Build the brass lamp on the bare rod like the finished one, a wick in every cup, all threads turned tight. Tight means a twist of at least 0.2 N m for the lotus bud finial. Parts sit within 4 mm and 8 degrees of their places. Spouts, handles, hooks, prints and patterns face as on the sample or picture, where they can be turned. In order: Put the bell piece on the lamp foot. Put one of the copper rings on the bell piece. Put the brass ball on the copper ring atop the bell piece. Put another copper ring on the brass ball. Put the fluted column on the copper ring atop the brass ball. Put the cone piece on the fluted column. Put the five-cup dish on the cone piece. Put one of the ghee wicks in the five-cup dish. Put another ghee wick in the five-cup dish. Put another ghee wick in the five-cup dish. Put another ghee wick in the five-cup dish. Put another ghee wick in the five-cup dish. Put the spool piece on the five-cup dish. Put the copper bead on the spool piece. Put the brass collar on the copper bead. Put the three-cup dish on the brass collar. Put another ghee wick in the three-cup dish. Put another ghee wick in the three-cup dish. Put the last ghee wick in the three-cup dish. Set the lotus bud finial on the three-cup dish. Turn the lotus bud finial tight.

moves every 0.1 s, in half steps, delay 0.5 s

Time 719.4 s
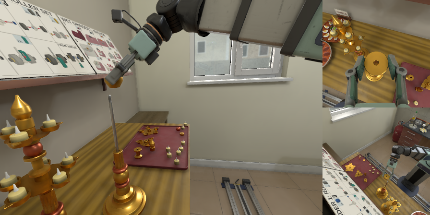C514 R463499348427567488484500599048e522469338

R500498500
hold
R500500500
R500506500
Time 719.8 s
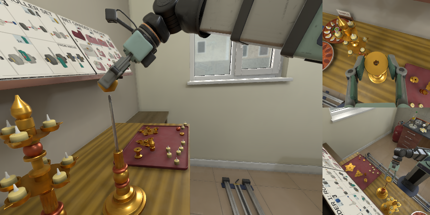C514 R462500345426567488484500599048e522470336

R500512500
R500516500
R502516500
R502512500
R502508500
hold
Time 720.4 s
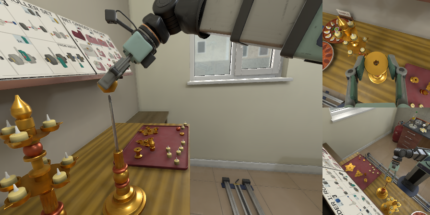C514 R462501345426567488483500599048e522471336

R500502500
hold
hold
hold
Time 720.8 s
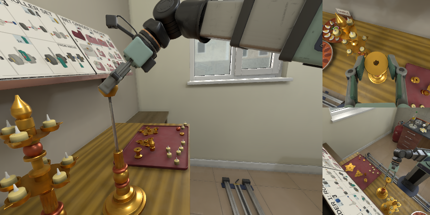C514 R462504345426567488483500599048e522473336

R502510500
R502524500
R500552500
R500576500
R500594500
R502604500
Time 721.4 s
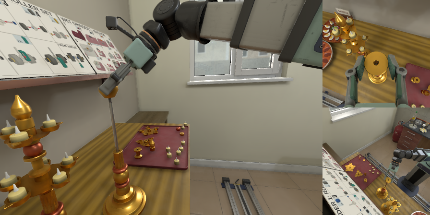C514 R462504345426567488483500599048e522473336

R502608500
R502608500
R502600500
R502590500
